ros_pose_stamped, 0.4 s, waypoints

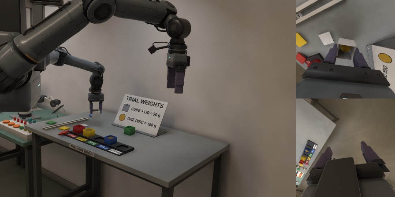R 590 -152 419, 0 0 -100, 0 -100 0, 94. L 329 746 95, 0 1 -100, 99 17 0, 49. Base. Camera 291 -1176 595, 19 96 -20, 98 -19 5
right_pose: {position: {x: 0.5902, y: -0.1516, z: 0.4194}, orientation: {x: -1.000, y: 0.000, z: 0.001, w: 0.001}}
right_gripper: {position: 0.0940}
left_pose: {position: {x: 0.3294, y: 0.7463, z: 0.0953}, orientation: {x: -0.643, y: -0.766, z: -0.003, w: 0.002}}
left_gripper: {position: 0.0488}
base: {forward: 0.0000, left: 0.0000, turn_left: 0.000}

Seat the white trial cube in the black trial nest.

right_pose: {position: {x: 0.5906, y: -0.1519, z: 0.4194}, orientation: {x: -1.000, y: 0.000, z: 0.001, w: 0.000}}
left_pose: {position: {x: 0.3743, y: 0.5989, z: 0.0992}, orientation: {x: -0.571, y: -0.821, z: 0.000, w: -0.001}}
left_gripper: {position: 0.0388}
base: {forward: 0.0001, left: -0.0001, turn_left: 0.000}
